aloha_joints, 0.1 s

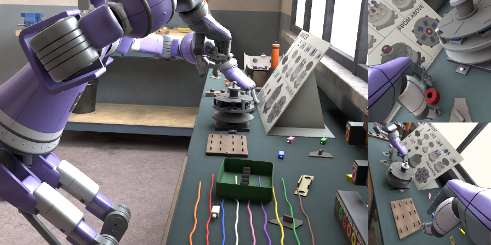R joints 148 77 -82 124 105 -76 11, 432 -223 213, 0 0 -100, 77 64 0, 10, tips 15 29 125, 15 65 125, 7 43 74, -10 40 66. L joints 98 60 -65 116 64 -64 26, 532 172 15, 0 0 -100, -87 50 0, 45, tips 15 -17 124, 24 -77 126, 6 -77 126, -10 -40 66. Torso joints 300. Base. Camera 448 -1292 400, -7 96 -29, 100 7 2
[1.713, 1.043, -1.131, 2.033, 1.116, -1.109, 0.451, 0.47, 0.015, -0.017, 0.124, 0.024, -0.077, 0.126, 0.006, -0.077, 0.126, -0.010, -0.040, 0.066, 2.583, 1.345, -1.433, 2.161, 1.836, -1.319, 0.197, 0.11, 0.015, 0.029, 0.125, 0.015, 0.065, 0.125, 0.007, 0.043, 0.074, -0.010, 0.040, 0.066, 0.300, 0.000, 0.000, 0.000]

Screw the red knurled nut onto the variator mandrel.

[1.714, 1.043, -1.130, 2.034, 1.116, -1.110, 0.451, 0.36, 0.015, -0.022, 0.124, 0.024, -0.071, 0.126, 0.006, -0.071, 0.126, -0.010, -0.040, 0.065, 2.583, 1.345, -1.433, 2.161, 1.836, -1.319, 0.197, 0.10, 0.015, 0.029, 0.125, 0.015, 0.065, 0.126, 0.007, 0.043, 0.074, -0.010, 0.040, 0.065, 0.300, 0.000, 0.000, 0.000]
